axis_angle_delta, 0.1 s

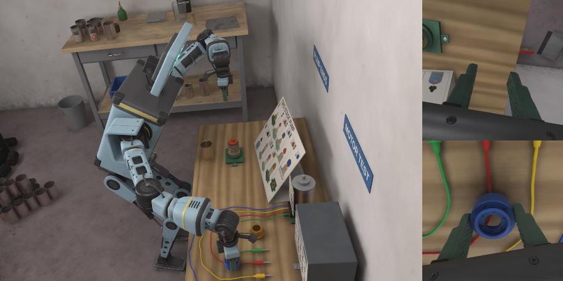R 530 -627 34, -1 0 -100, 33 -95 -1, 53. L 406 193 231, 1 0 -100, -6 100 0, 40. Base. Camera 744 -1455 1256, -21 77 -61, 98 17 -12

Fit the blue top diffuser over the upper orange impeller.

right position: -0.3 2.0 3.3; rotation: -0.09 0.94 -0.33 0.1; gripper: 4.3
left position: 0.0 0.0 0.0
